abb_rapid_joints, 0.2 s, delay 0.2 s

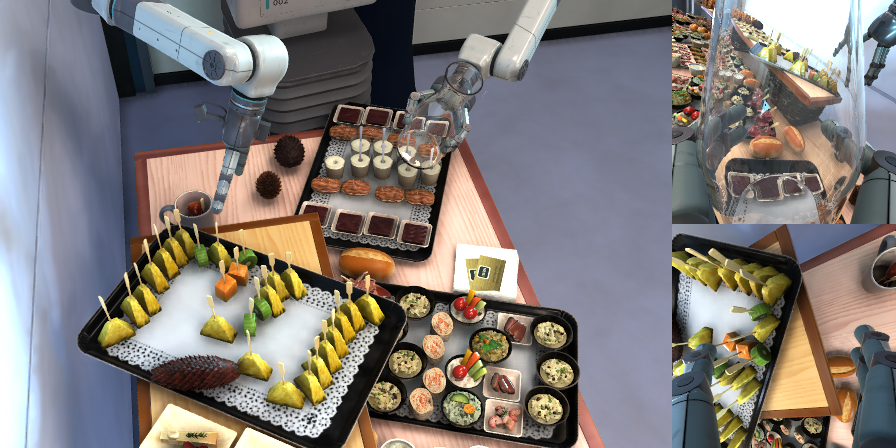R joints 128 41 -114 73 -92 93 53, 673 -340 318, 17 -36 -92, -87 38 -31, 126, tips 0 -75 146, 12 74 147, -12 74 147. L joints 114 60 -126 112 -93 -15 -69, 597 80 255, 63 -76 -16, -69 -64 34, 74, tips 0 46 144, 12 -44 146, -12 -45 146. Torso joints 215. Camera 1721 -518 1354, -64 23 -74, 34 94 1
T_ROB_R: MoveAbsJ [127.9,40.8,-113.8,72.7,-91.8,93.0,52.9], vmax, fine, tool0;
T_ROB_R: g_MoveTo 126.1;
T_ROB_R: Set_thumb [0.0,-75.4,145.8];
T_ROB_R: Set_index [11.5,74.1,146.9];
T_ROB_R: Set_middle [-11.5,74.1,146.8];
T_ROB_L: MoveAbsJ [114.4,60.4,-125.9,112.5,-92.5,-14.8,-69.3], vmax, fine, tool0;
T_ROB_L: g_MoveTo 73.5;
T_ROB_L: Set_thumb [0.0,46.0,144.2];
T_ROB_L: Set_index [11.5,-44.1,145.8];
T_ROB_L: Set_middle [-11.5,-45.0,145.8];
Set_torso [215.1];

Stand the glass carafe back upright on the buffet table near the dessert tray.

T_ROB_R: MoveAbsJ [127.6,40.8,-113.8,72.6,-91.8,92.8,52.9], vmax, fine, tool0;
T_ROB_R: Set_thumb [0.0,-75.1,145.6];
T_ROB_R: Set_index [11.5,73.1,147.0];
T_ROB_R: Set_middle [-11.5,73.6,146.8];
T_ROB_L: MoveAbsJ [106.1,64.8,-123.5,106.8,-93.5,-20.6,-85.0], vmax, fine, tool0;
T_ROB_L: g_MoveTo 58.8;
T_ROB_L: Set_thumb [0.0,18.0,140.3];
T_ROB_L: Set_index [11.5,-18.6,142.2];
T_ROB_L: Set_middle [-11.5,-18.6,142.3];
Set_torso [217.0];
